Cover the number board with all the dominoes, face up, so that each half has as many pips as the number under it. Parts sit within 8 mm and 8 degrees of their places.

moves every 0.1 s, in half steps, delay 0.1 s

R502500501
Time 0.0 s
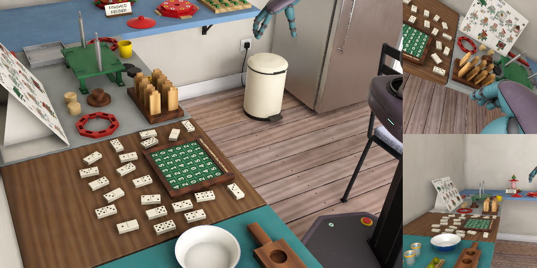C536 R561642587500600500401500485096t515488623i521606624m504606625r487607622l472604602e642546542

B503498502
B511494508
B522487517
B534480526
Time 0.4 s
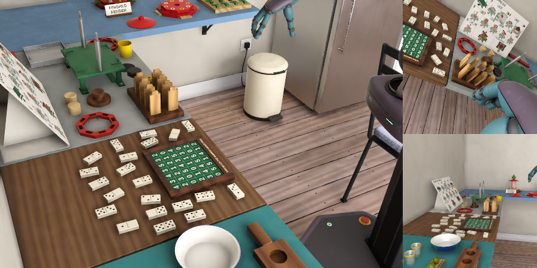C536 R560642587500600500401500484096t515488623i521606624m504606625r487607622l472604602e640546543

B544474533
R495502502 B551471539
B556469543
B559467545
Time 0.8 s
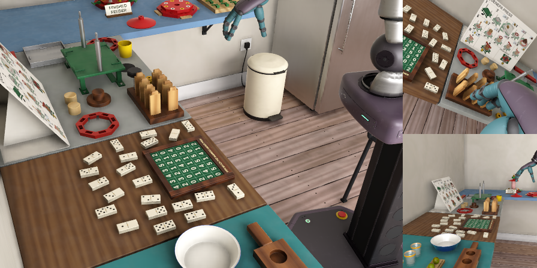C536 R537642584500600500403500475096t515488623i521606624m504606625r487607622l472604602e622546547

B560467545
B558468544
B553470540
B546474535
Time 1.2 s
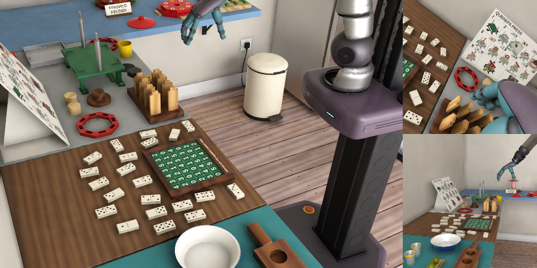C536 R502642575500600500408500462096t515488623i521606624m504606625r487607622l472604602e594546550

B537479529
B527484522
B516490513
hold
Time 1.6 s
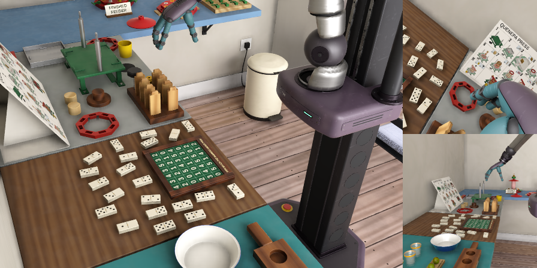C536 R485642568500600500411500455096t515488623i521606624m504606625r487607622l472604602e576546550

hold
hold
hold
hold
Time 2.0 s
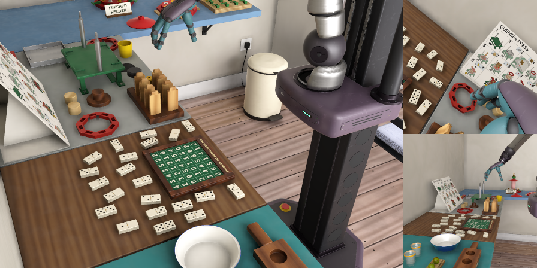C536 R484642568500600500411500454096t515488623i521606624m504606625r487607622l472604602e574546550

hold
hold
hold
hold
Ri498500500m500487500r500495501
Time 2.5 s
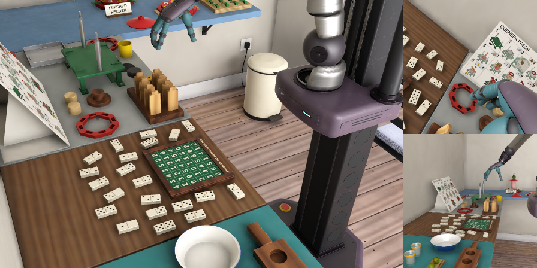C536 R483642568500600500411500454096t515488623i521606624m504606625r487607622l472604602e574546550

Ri496500500m500461491r500472499l501485506
Ri495500500m501444468r501440477l505454502
Rm502454454r502442452l507437477
Ri498500500m502477460r505467448l506453454
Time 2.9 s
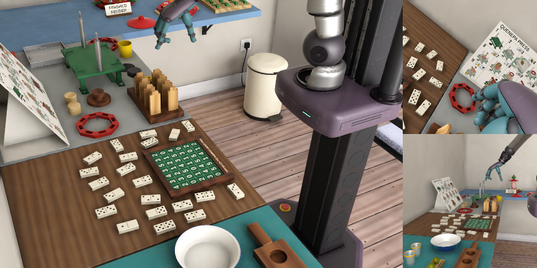C536 R483642568500600500411500454078t515488623i517605624m505556605r485558611l473571608e574546550

Rm501494479r502492471l504482458
hold
Rr500500498l501500496
R500498500r500501496l501500497
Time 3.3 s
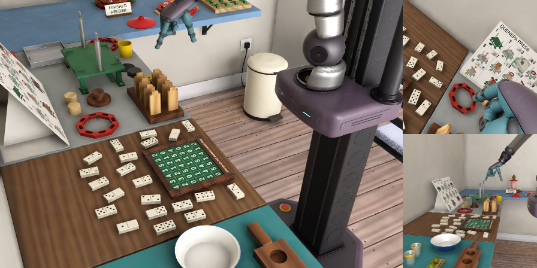C536 R483642568500600500411500454072t515488623i516605624m506543575r490540570l478539562e574546550

R502488501r500500498l501500498e500488500
R502474501r500500498e500474500
R502456501e501458498
R503442500e504450498
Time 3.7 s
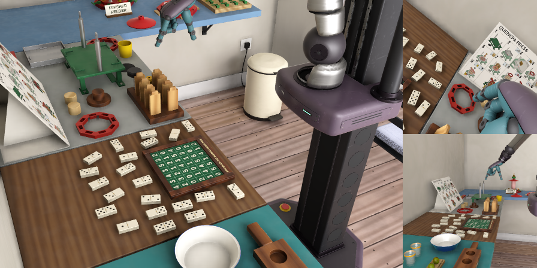C536 R483640568500600500411500454072t515488623i515605624m506543575r490540567l479538560e574544550

R501436498e505446497
R501438498e504446498
R500446500e500448500
R502450501e499448502
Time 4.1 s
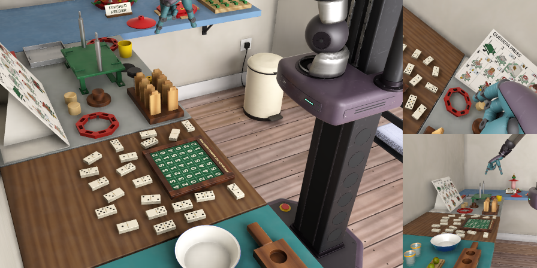C536 R483629567500600500411500454072t515488623i515606624m506543575r490540566l479538560e575535549

R502448501e499448502
R502446501e500446500
R502446501e500446500
R502446501e500446500
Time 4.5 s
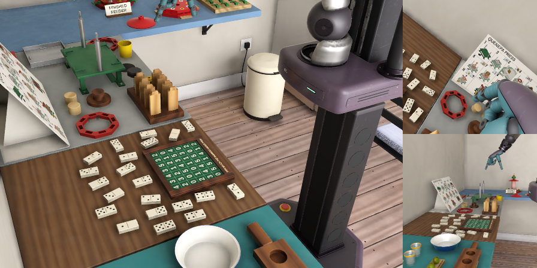C536 R483620568500600500411500454072t515488623i515606624m506543575r490540566l479538560e575526550

R501452498e497448500
R501462498e495452503
Re495468503
R502492501
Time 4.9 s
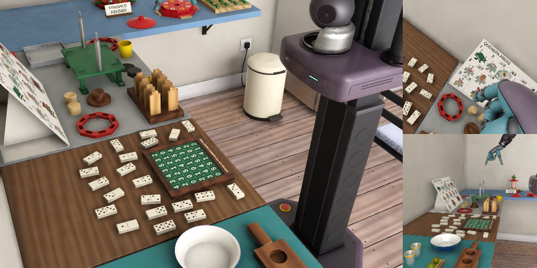C536 R483612567500600500411500454072t515488623i515606624m506543575r490540566l479538560e575517550

hold
hold
hold
R503514484495488493500t500505501i500495501
R502532466490474484500t500512501i500489501
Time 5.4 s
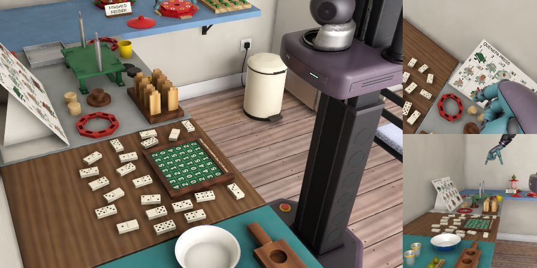C536 R483612568500600500411500454072t515488623i515606624m506543575r490540566l479538560e574516550

R500558440486454473500t500513501i500486501
R499570426484444466500t500511498i500486494
R500570425485444464500t500510492i500487486
R500558438489454470500t500513484i500488483
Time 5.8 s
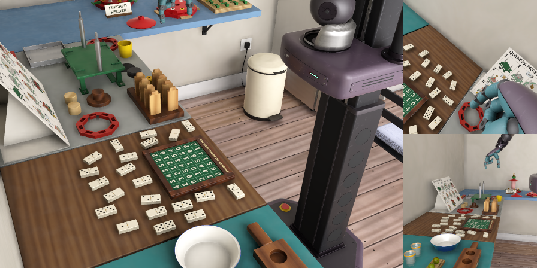C536 R484618561511599496420506440053t515500624i516592625m506543575r490540566l479538560e563518555

R503536461494472482500t501511485i501490489
R504516483498486490500t501511489i501497495
R504502495t500504496i500497499
Rt500504499i500497500
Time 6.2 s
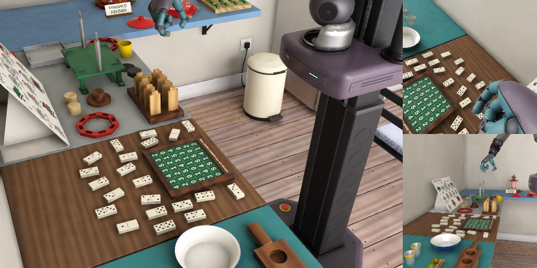C536 R484628551528596495440513421028t516516608i516575608m506543575r490540566l479538560e552523558

Ri500497499m500500499r500500499
Rt500508498i501492497m500500497r500500497l500501498
Rt500501499i500497499m500500499r500500499l500501500
R504498501t501505499i501494499m500500498r500501498l500501498
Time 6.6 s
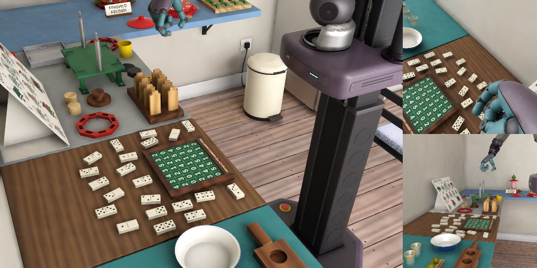C536 R484628551529596495441514421021t516521606i517571606m506543573r490540565l479539559e551524558

R504496501t500497501i499504502m500500502r500500502l500500501
Rt500498501
hold
hold
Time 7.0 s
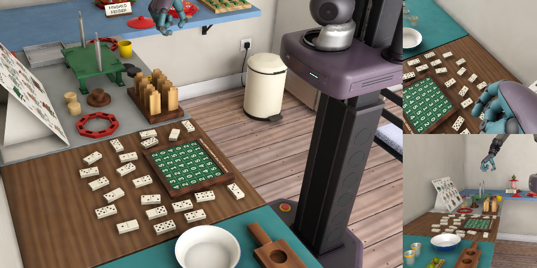C536 R484627551529596495440514421020t516522606i517571607m506543574r490540566l479539559e551523558

hold
R501518480500516503500
R499538455501534506500
R497566422501554508500
R494582401504564511500
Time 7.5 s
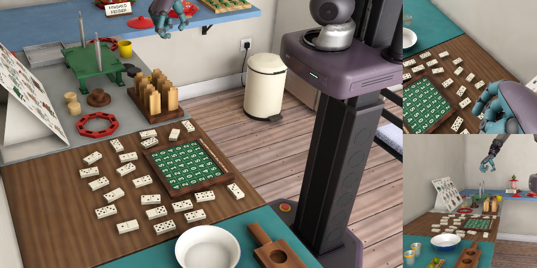C536 R484630548527596493434513426022t516521606i517573608m506543574r490540566l479539560e552523557

R494594388504572511500
R495594390507572511500
R499578411506560508500
R500558438506544505500e466522529
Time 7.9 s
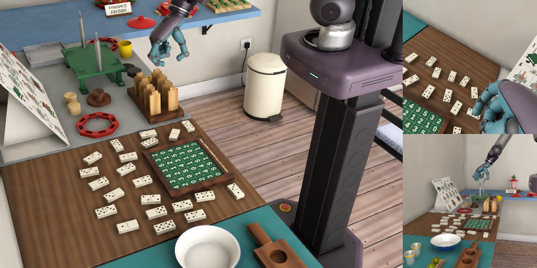C536 R482645530517597485410509457022t516521606i517573608m506543574r490540566l479539560e550523553

R506546458506532499500e463534570
R504536464504526501500e458548598
R502530463502524501500e455554592
R492528457502528507500e447554557
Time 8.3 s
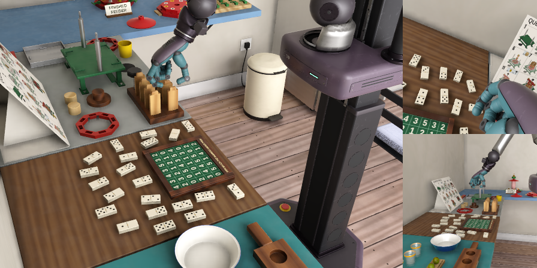C536 R482655520514598486403510479022t516521606i517573608m506543574r490540566l479539560e543529562

R491548433503542505500e413572514
R491574407508558506500e379596464
R489592387509570505500
R490600380511574506500
